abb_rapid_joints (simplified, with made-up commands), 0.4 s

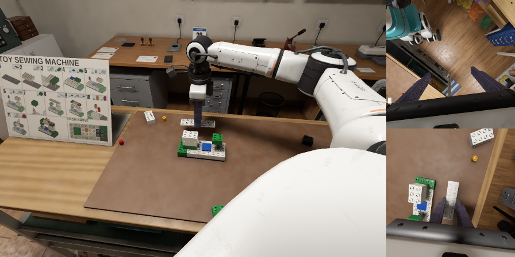R joints 76 63 -77 85 -97 90 -21, 495 -419 930, 1 0 -100, 67 -75 1, 31. L joints 2 132 25 95 137 -106 21, 332 376 1275, 0 0 -100, 0 100 0, 128. Torso joints 398. Base. Head -43 43. Camera 131 -56 1372, 54 -50 -68, -68 -73 0
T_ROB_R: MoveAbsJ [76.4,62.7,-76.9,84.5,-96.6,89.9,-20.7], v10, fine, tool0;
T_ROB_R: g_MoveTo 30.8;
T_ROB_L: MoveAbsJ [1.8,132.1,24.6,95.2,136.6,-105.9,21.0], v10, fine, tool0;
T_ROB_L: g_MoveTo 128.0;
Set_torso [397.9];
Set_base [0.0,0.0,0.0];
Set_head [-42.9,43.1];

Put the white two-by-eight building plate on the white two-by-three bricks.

T_ROB_R: MoveAbsJ [80.1,67.3,-73.7,96.9,-93.1,97.2,-10.9], v200, fine, tool0;
T_ROB_R: g_MoveTo 21.3;
T_ROB_L: MoveAbsJ [1.9,132.1,24.6,95.2,136.6,-105.9,21.1], v10, fine, tool0;
